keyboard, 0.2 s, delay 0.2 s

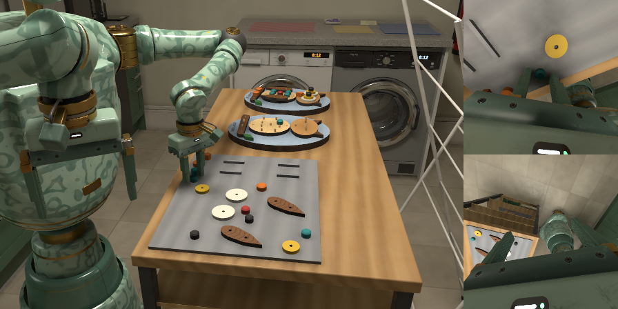R -207 327 513, 0 100 0, -94 0 -35, 110. L -111 564 999, 0 100 -1, -76 0 -65, 36. Base. Camera 594, -1 45 89, 100 2 0

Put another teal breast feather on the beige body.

L> f1 x36
